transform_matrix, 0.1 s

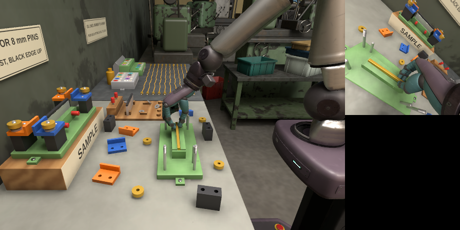R 472 -93 66, -6 1 -100, 100 7 -6, 3, tips 14 36 124, 23 55 125, 6 54 125, -10 43 56, -22 42 51. Base. Camera 502 531 408, -3 -90 -44, -100 2 1
matrix: -0.072 0.995 -0.062 0.472 0.997 0.073 0.010 -0.093 0.015 -0.061 -0.998 0.066; gripper: 0.003; thumb: 0.014 0.036 0.124; index: 0.023 0.055 0.125; middle: 0.006 0.054 0.125; ring: -0.010 0.043 0.056; little: -0.022 0.042 0.051
base: 0.000 0.000 0.000

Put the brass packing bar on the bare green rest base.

matrix: -0.074 0.997 0.017 0.469 0.997 0.074 0.008 -0.093 0.006 0.018 -1.000 0.065; gripper: 0.000; thumb: 0.015 0.052 0.118; index: 0.022 0.047 0.122; middle: 0.006 0.046 0.121; ring: -0.011 0.042 0.056; little: -0.021 0.041 0.052
